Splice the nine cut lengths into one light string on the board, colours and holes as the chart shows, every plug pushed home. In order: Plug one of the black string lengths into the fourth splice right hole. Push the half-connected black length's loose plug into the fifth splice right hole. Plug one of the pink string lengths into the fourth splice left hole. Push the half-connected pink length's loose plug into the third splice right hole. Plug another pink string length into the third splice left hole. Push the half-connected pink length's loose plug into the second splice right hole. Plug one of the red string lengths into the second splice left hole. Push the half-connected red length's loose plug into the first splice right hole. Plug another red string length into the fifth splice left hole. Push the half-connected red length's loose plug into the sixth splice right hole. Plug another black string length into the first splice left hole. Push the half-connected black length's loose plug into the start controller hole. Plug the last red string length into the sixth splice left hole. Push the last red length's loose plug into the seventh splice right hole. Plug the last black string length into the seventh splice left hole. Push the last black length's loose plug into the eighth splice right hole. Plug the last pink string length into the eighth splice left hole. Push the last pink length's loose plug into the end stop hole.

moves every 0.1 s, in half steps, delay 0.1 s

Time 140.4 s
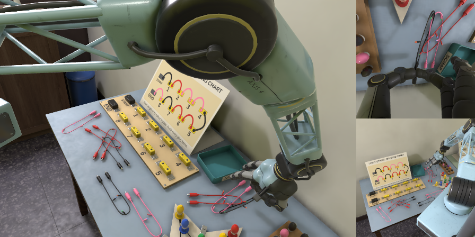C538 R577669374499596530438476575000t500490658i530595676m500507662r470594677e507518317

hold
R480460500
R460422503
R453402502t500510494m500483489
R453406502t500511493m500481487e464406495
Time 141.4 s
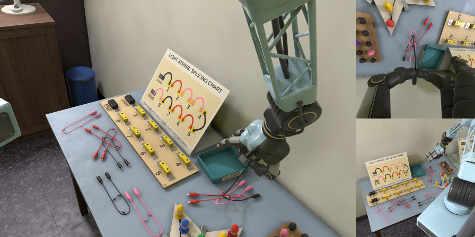C538 R559633375500596529438477575000t500490658i530595676m500507661r470594677e493484315

R453406502e443424494
R453406502m500471478e441426494
R453406502e440430495
R455408501e436432495
R455408501t500517487e434436496
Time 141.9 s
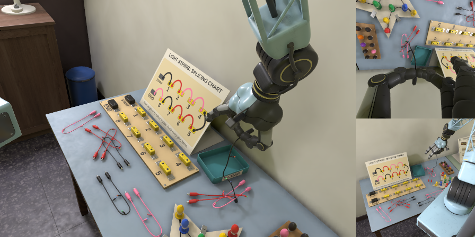C538 R546608375500596529438477575000t500490659i530595676m500507662r470594677e477462313

R453408502e430438499
R458414503e433444500
R474446502e459468501
R492482500
R502500502
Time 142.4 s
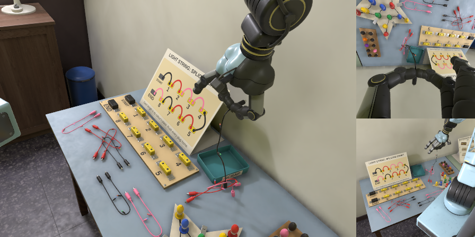C538 R536588375500596529438477575000t500490659i530595676m500507662r470594677e460447314

hold
hold
hold
hold
hold
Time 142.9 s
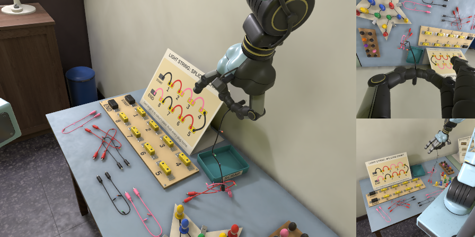C538 R537589376499596529438476575000t500490659i530595676m500507662r470594677e460447314

hold
hold
hold
hold
hold
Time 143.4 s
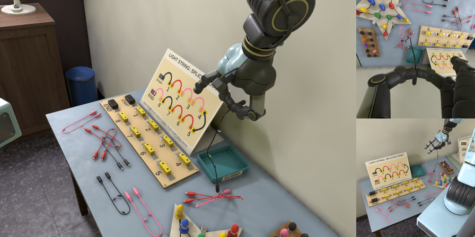C538 R537589376499596529438476575000t500490659i530595676m500507662r470594677e460447313

hold
hold
hold
hold
hold
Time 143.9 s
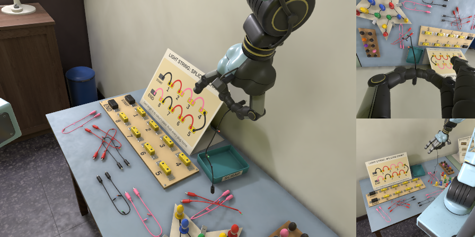C538 R537589376499596529438476575000t500490659i530595676m500507662r470594677e460447313

hold
hold
hold
hold
hold
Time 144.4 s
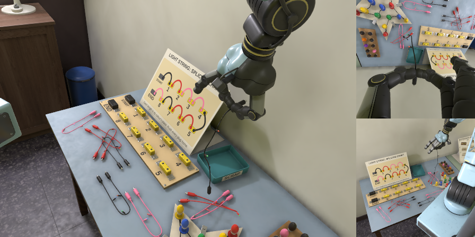C538 R537589376499596529438476575000t500490659i530595676m500507662r470594677e460447313

hold
hold
hold
hold
hold
